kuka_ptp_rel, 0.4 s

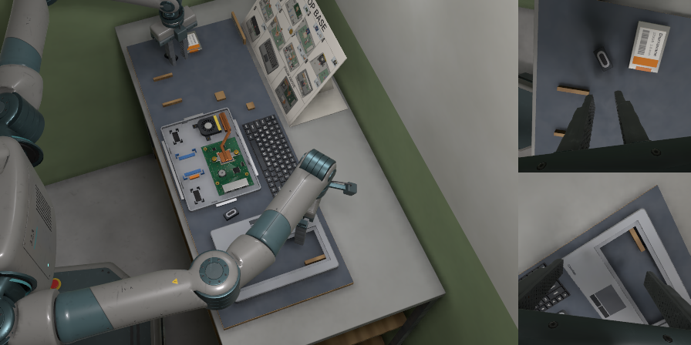R joints 90 -3 -91 47 -90 89 -104, 745 51 971, 0 0 -100, -45 -89 0, 128. L joints 108 90 -116 101 89 -82 -47, 442 636 922, 0 -1 -100, 85 53 0, 32. Torso joints 722. Base. Camera 525 -632 2510, 6 47 -88, 99 -11 1

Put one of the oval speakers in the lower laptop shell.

R: PTP_REL {A1 -0.03, A2 -0.01, A3 0.01, A4 -0.12, A5 0.01, A6 -0.02, A7 -0.12}
L: PTP_REL {A1 -2.74, A2 1.66, A3 -0.04, A4 -3.97, A5 -0.40, A6 2.89, A7 5.79}
L: GRIP(35.2)
